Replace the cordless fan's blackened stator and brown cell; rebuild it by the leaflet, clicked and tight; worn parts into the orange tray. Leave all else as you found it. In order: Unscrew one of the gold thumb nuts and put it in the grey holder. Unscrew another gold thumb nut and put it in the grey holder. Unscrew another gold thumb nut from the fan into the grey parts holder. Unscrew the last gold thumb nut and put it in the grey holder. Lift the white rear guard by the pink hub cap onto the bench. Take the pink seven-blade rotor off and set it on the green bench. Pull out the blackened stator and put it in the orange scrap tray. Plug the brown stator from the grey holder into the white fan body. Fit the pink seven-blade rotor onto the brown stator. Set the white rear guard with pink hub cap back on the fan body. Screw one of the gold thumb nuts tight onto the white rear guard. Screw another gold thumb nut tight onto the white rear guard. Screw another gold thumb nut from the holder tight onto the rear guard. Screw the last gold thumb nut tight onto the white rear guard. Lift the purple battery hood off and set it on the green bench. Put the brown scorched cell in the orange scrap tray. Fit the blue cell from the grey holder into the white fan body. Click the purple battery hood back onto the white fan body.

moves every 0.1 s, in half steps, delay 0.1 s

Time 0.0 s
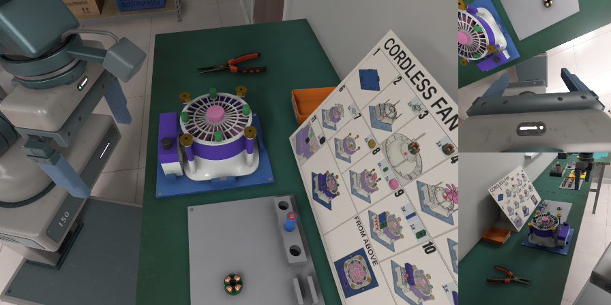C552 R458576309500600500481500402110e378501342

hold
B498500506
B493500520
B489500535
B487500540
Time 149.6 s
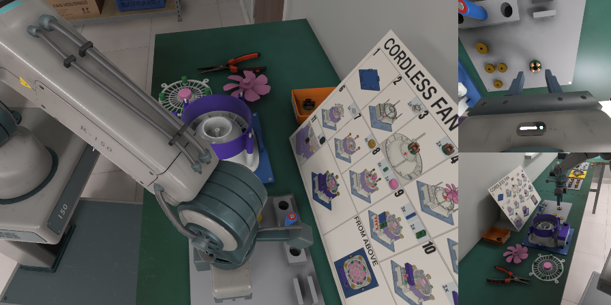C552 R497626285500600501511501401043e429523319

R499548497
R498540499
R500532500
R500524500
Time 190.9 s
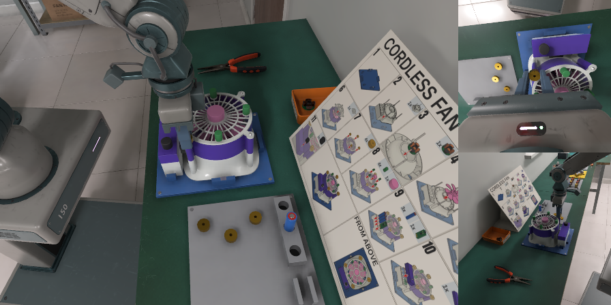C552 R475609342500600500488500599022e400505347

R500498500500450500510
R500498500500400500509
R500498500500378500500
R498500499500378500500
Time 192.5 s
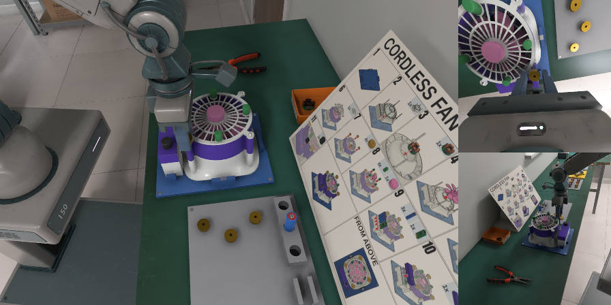C552 R475609342500600500512500401031e399505342

R501500498499378502500
R500500500500378500500
R498500499500378500500
R498500499500378500500
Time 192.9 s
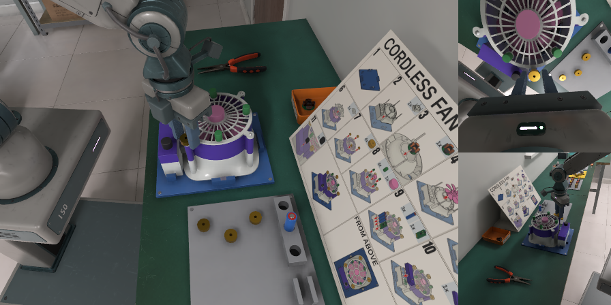C552 R475609342500600500585500447031e400505341

R500500500500378500500
R500500500500378500500
R500500500500378500500
R500500500500380500500e502500484
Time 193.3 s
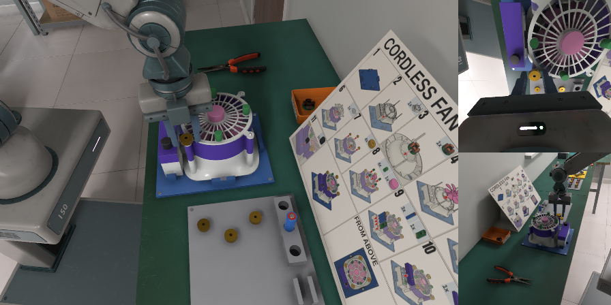C552 R475609342500600500594500533031e399505340

R500500500500392500500
R501500498500410500500
R500500500500446500500
R500500500500488500469
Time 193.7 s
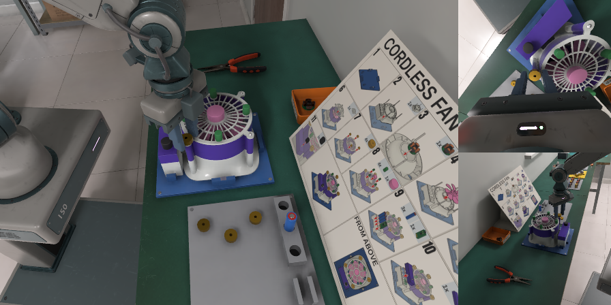C552 R475609342500600500548500588031e400505337

R500500500500546500500
R500500500500596500500
R500500500500618500500
R500500500500622500500
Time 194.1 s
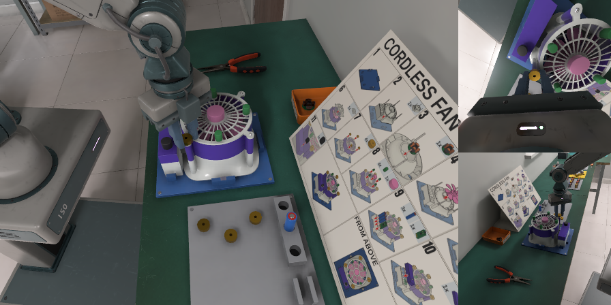C552 R475609342500600500580500560022e400505338

R500500500500622500500
R500500500498622499500
R500500500498622499500
R500500500501622498500
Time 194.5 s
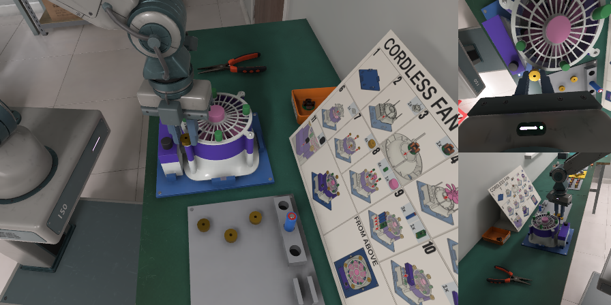C552 R475609342500600500597500475022e400505339

R502500501501622498500
R502500501501622498500
R502500501501622498500
R502500501501622498500
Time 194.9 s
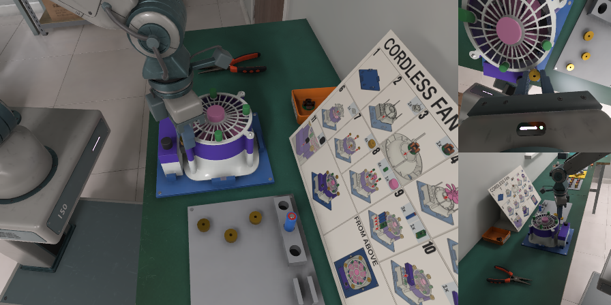C552 R475609342500600500541500409022e400505341

R502500501500622500500
R502500501500622500500
R503500499499622497500
R503498499499622497500
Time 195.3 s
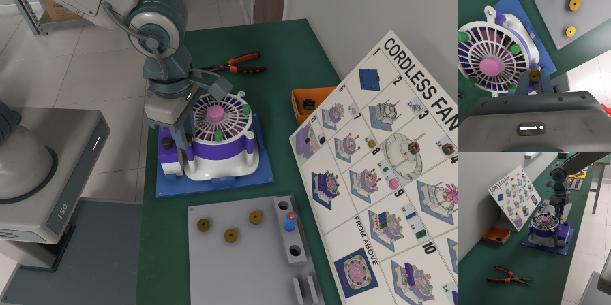C552 R475609342499600500455500411022e400505343

R503498499501622498500
R501498498500622500500
R501498498500622500500
R501498498501622498500
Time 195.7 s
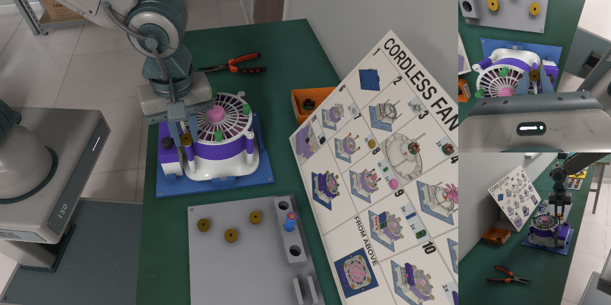C552 R475609342500600500402500479022e400505344

R501498498500622500500
R501498498500622500500
R500498500498622499500
R500498500498620499500
